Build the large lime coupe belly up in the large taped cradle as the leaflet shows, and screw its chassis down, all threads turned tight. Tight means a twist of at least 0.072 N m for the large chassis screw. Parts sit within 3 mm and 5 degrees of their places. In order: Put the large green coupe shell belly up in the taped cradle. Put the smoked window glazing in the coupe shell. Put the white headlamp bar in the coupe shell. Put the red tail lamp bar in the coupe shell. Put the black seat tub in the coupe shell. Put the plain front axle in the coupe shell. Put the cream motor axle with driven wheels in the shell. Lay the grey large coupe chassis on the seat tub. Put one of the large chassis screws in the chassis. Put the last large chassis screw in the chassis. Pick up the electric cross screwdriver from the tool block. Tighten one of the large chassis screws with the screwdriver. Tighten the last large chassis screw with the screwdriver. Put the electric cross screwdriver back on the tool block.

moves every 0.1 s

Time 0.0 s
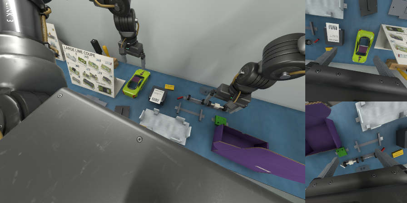C561 R578616307500600500411500545110e607502274 L471604367500600500411500545110e415517353

hold
R500498500 L500497500
R500491500e500492500 L500491500e500492500
R500483500e500483500 L500483500e500483500
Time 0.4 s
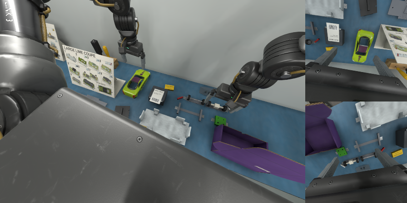C561 R578616307500600500411500545110e607503273 L471604367500600500411500545110e415517352

R500475499e500476499 L500476499e500476500
R500473499e500474498 L500473499e500475499
R500474499e500475498 L500473499e500476499
R500477500e500477500 L500476500e500478500
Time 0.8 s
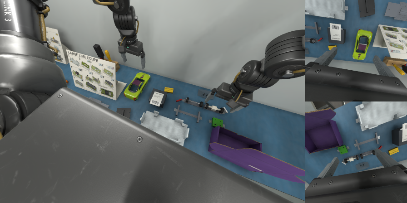C561 R578615307500600500411500545110e607502273 L471602367500600500411500545110e415517352

R500478500e500478500 L500478500e500478500
R500478500e500478500 L500479500e500478500
R500479500e500478500 L500479500e500478500
R500481499e500480502 L500481500e501480501
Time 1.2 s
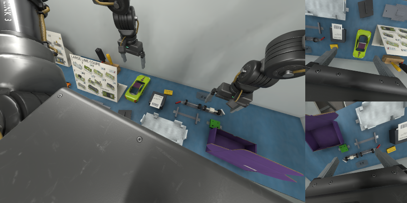C561 R578615307500600500411500545110e607502273 L471603367500600500411500545110e415517352

R500487499e500485504 L500487499e501484502
hold
hold
hold
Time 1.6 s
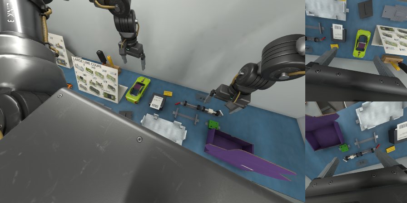C561 R578617307500600500411500545110e607502274 L471605367500600500411500545110e415517353

R500499501
hold
R500499499500501500500 L500499499500501500470
R506498495500513500500e517509493 L494502493500508500500
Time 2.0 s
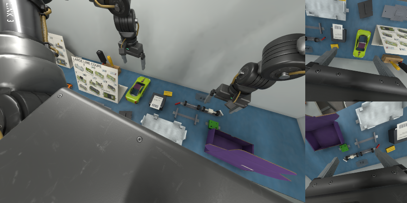C561 R578617307500600500412500547110e607502274 L471605367500600500411500546110e415517353

R513496491500529500500e535522485 L487507485500519500500
R519495488500542500500e541525479 L482512475500531500500
R520494487500547500500e530515480 L482514467500540500500
R519494487500549500500e520505482 L482514463500546500500
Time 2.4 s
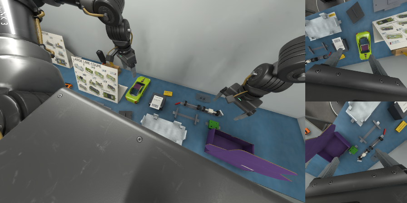C561 R585614302500600500452500588110e620510267 L464609357500600500441500581080e407519351

R516495488500548500500 L482515464500547500500
R514495489500549500500 L482518468500548500500
R514496491500549499500 L484520474500548500500
R515496491500549500500e510499485 L488524483499549500500e493515501
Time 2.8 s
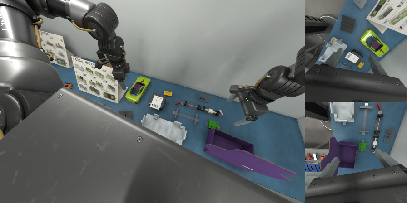C561 R591613298500600500518500598110e627511260 L457617345500600501505499600080e402524350

R515496491500548500500 L491527492499548501500
R515496490500548500500 L494529502500548501500
R514496491500549500500 L497529510500549500500
R513496491500549500500e514510485 L500527516500549499500e501518504
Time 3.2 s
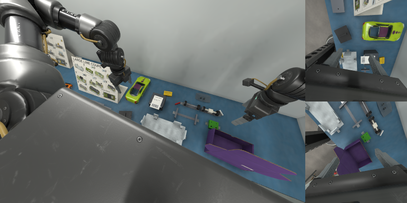C561 R597611294500600501576500565110e631511254 L455629346500600499566501575080e401532352

R512496491499549500500e514511485 L501525520500549499500
R513497491499548500500e512507485 L503523522501548500500e503520505
R514497491500548500500e508502485 L504522523501548500500
R514496491500549500500 L504521524500549500500
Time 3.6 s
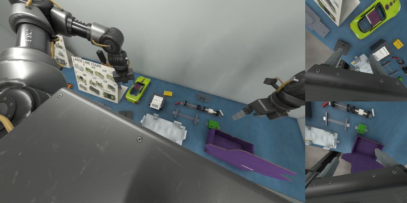C561 R602610290500600500600500503110e636514247 L456638355500600500598500517080e403539354

R513496491500549500500 L504520524500549500500
R513495491500549500500 L505519525500549500500
R513496491500548500500e506500486 L505519525501549499500e508516504
R513496491499548500500e505499487 L505520526501549499500
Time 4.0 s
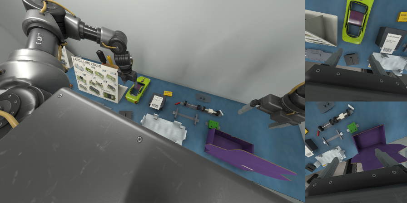C561 R608608287500600500579500439110e639515241 L458646365500600499587500451080e407544356

R513496491499549500500e505500486 L504521527501549499500
R513496491500549500500e505502485 L505521528500548500500e515513506
R515496490500549499500 L506521529500549500500e517516506
R516496489500548500500 L506523529500548500500
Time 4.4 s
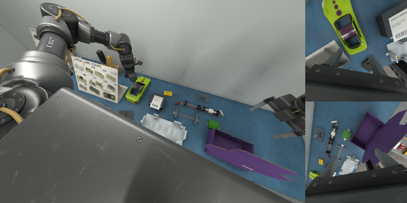C561 R613606283500600500523500403110e642515234 L461655376500600499537499407080e413549358

R516496489500549500500e504498483 L506525530501549500500
R517495489500549500500e504496483 L507528531501548499500e524516507
R517495488499548500500 L506531529501546499500e526521505
R518494487499546500500 L504531522500537500500e524523503
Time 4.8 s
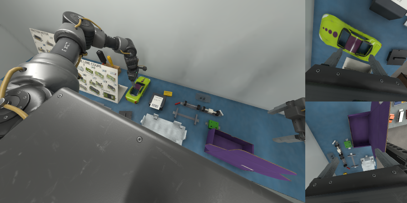C561 R620604278500600500457500410110e644515227 L463667388500600500474500404080e423557361

R518494487500542500500 L503527513501526500500
R513496491500528500500 L501517506501514500500
R506498495500513500500 L500507501
hold
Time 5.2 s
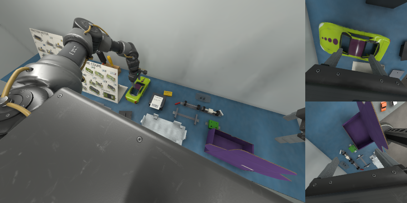C561 R624603275499600500429500429110e645516221 L463673391499600500457500410080e428562361

hold
R499500501
hold
L500500500
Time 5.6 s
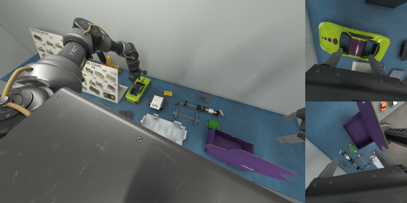C561 R625603275500600500429500429110e645516221 L464673391500600500457500410080e429562361

L500507499
L500517498
L500522498499501499500
L500520499
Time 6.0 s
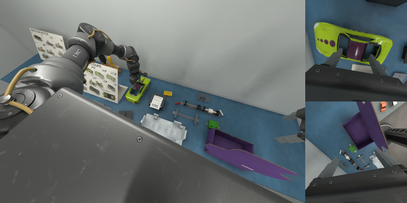C561 R624603275500600500430500429110e645516221 L464679390500600499457500410080e430566361

L500517500500500500500
L500514500
L500512500
L500510499
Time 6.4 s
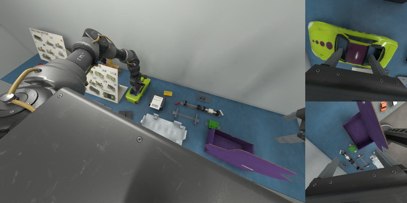C561 R624603275500600500430500429110e645516221 L463685390500600500457500410080e432570360

L500508500
L500506500
hold
L500501500
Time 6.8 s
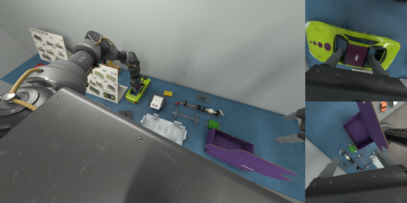C561 R624603275500600500430500429110e645516221 L464687390500600500457500410080e433572359

L500500500500500500460
L500500500500500500460
L500500500500500500460
L500500500500500500460
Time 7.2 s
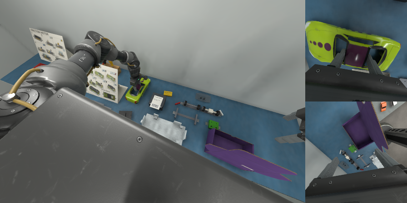C561 R624603275500600500430500429110e645516221 L464687390500600500457500410062e434572359

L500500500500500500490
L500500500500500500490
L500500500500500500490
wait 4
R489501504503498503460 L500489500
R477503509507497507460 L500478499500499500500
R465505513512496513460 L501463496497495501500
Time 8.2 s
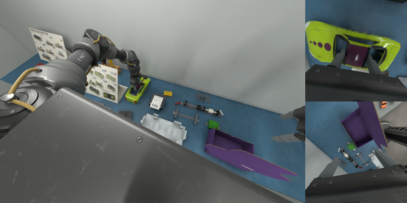C561 R620604277496600504431500427102e646518219 L464684390500600499457499410062e432570359

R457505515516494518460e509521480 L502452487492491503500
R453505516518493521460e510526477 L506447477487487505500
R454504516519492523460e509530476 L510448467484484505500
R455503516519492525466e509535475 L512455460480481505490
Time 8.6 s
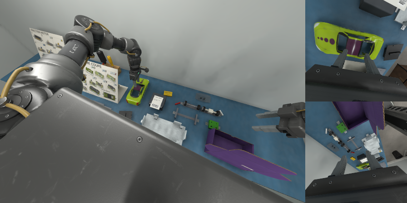C561 R602606284469592524438500421050e649527213 L465665382496599484473483405052e431558362

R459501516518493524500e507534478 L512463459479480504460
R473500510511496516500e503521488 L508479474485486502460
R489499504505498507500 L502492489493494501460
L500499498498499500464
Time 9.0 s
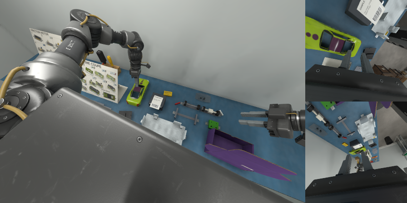C561 R591606288448578535444499417031e651536207 L468655371498593465493464407022e431555362

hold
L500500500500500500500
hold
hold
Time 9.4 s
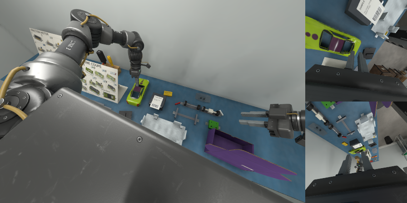C561 R591606288448577535444500417031e651536207 L469655371498593464493464407005e432555362

hold
L497506504503502500540
L495513510507504499540
L492522517513508498540
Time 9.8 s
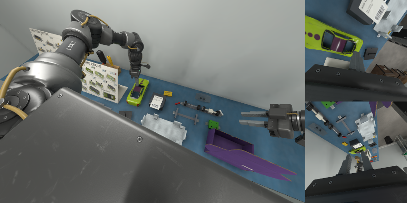C561 R591606288448577535444500417031e651536207 L468657373497595468490468406003e431556362

L491526522517510498540
L491529523519511497540
L492529520519511496540
L494525514514508497534
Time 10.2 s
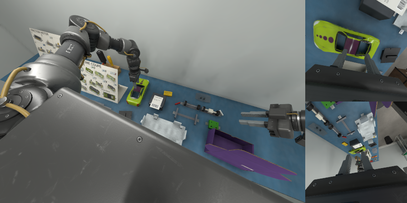C561 R591606288447577535444500417031e651536207 L464668382498600492475492403061e426560361

L497519508509505498500
L499510504
hold
hold
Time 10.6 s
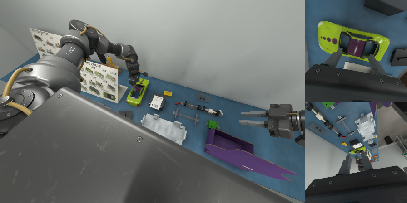C561 R591606288448577535444500417031e651536207 L464673384500600500471500404080e425563360

hold
hold
L500510499500501499500
L501519499
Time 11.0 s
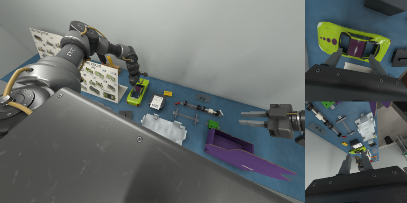C561 R592606288448577535444500417031e651536207 L464676384500600500470500405080e425564360

L501524499500501500500
L502521500
L500519500
L499516499
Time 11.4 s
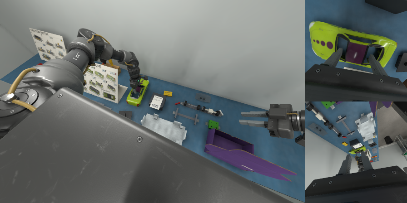C561 R591606288448577535444500417031e651536207 L464684384500600500470500405080e428570359

L500512500
L500508499
L500504500
hold
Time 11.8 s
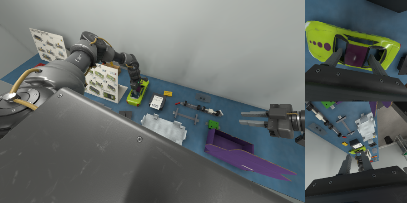C561 R591606288448577535444500417031e651536207 L464687383500600500470500405080e429573359

hold
L500500500500500500460
L500500500500500500460
L500500500500500500460
L500500500500500500460
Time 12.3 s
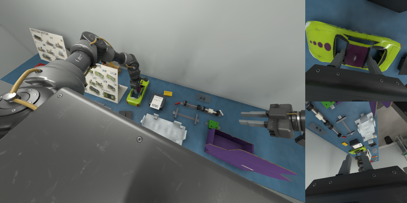C561 R591606288448577535444500417031e651536207 L464687384500600500470500405062e429573359

L500500500500500500490
L500500500500500500490
L500500500500500500490
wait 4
R491500503502499503500 L500488499
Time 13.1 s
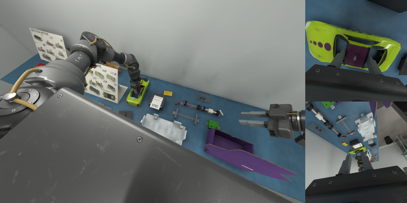C561 R591606288448577535444500417031e651536207 L464687384500600500470500405062e429573359

R480501507505497508500 L500476498499499500500
R469501510509495514500 L502460494495495501500
R463501511512494519500 L504449485489490502500
R461500511514494523500 L508444474484485503500
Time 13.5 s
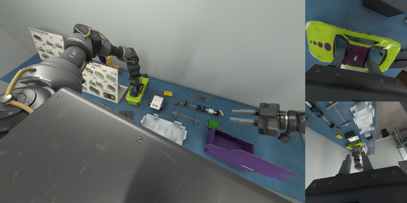C561 R581606292434564539449499414031e652542209 L465675380499600492476492403062e427565360

R463499511514494525500 L512446465480482503500
R464498511514493525500e499533520 L516450457477480502500
R464498511514493525500e497533526 L520453455475479500500
R463499510512494525500 L525456456474477498500
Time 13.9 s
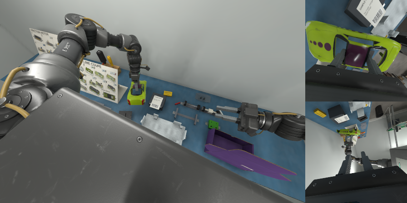C561 R565606297414530540458500409031e651555217 L470655365502593463504463407062e425557361

R464499510511494524500 L532458459473476496500
R469500508508495519500 L538459461472476493500
R477500506506497513500 L543460463473476490500
R487500503503499507500 L546460466474475488500
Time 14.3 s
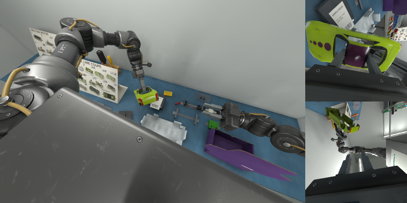C561 R553606300407502536464500407031e648569227 L484640349526572436527431433062e420561359

L547460468475475486500e466528486
L548460471476476483500e465534482
L550460473478477481500
L551459475480478480500
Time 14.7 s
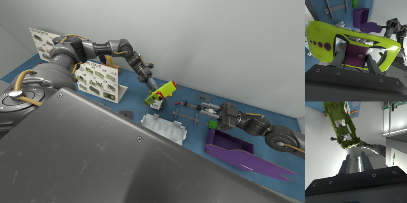C561 R552606301407500536464500407031e648570228 L504625338561541433528409470062e407574353

L550460476483478480500
L548462478486480481500
L544465480489483482500
L537470484491488485500
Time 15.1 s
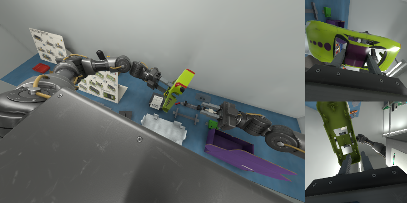C561 R552606301407500536464500407031e648570228 L523611329585511448510401494062e403591344

L527477488494491489500
L516485494
hold
L501495500499500498500
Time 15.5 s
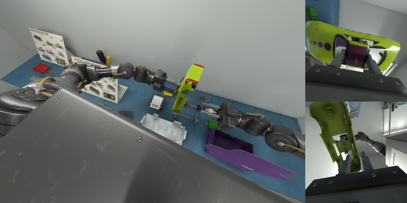C561 R552606301407500536464500407031e647570228 L530606326589502455502400499062e405596342

hold
L500497499499500498500
hold
hold
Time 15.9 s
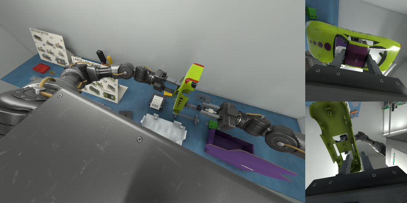C561 R552606301407500536464500407031e647570228 L531606326589501454501400500062e405597342

hold
L499498499499500498500
L499497499
hold
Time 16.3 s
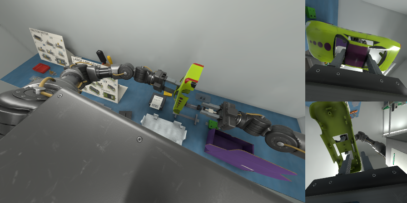C561 R552606301407500536464500407031e647570228 L530606326589500454500400501062e405597341

hold
hold
B500500501
B500500508
B499500522
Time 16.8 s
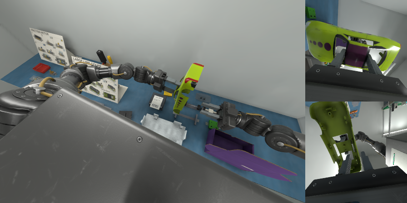C561 R552606301407500536464500407031e647570228 L530605326589500454500400500062e405597342

B498500539
R497499500 L497498500 B497500553
B497500563
R497499500 L497498500500499499500 B497500571
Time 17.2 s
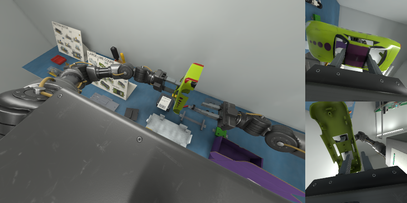C561 R552606301407500536464500407031e647570228 L530605326589500454500400500062e405597342

B496500575
B496500574
R500500499 B497500570
B497500562
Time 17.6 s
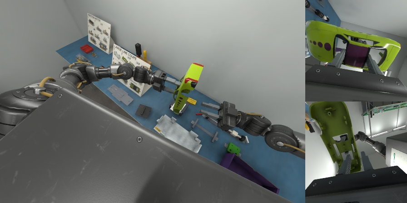C561 R552606301407500536464500407031e647570229 L530605326589500455500400500062e405597341

B497500551
B498500536
B499500520
R502500498 L502498498
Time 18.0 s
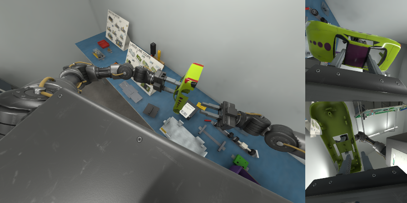C561 R552606301407500536464500407031e648571229 L530605326589500455500400500062e405597341

R503500498 L503498498499501499500
R502500498
hold
hold
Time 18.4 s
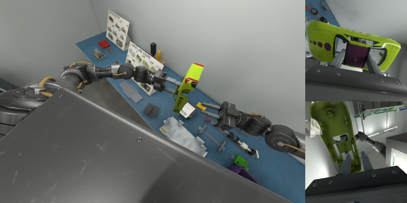C561 R552606301407500536464500407031e647570228 L530605326589500454500400500062e405597342

hold
R490500502
R481501506
R473501509501501501500
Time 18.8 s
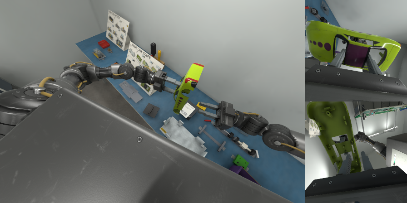C561 R549607302407500536464500407031e646572231 L530605326589500454500400500062e405597342

R470501511
R468500511
R470499511e488509526
R473499509e489506524
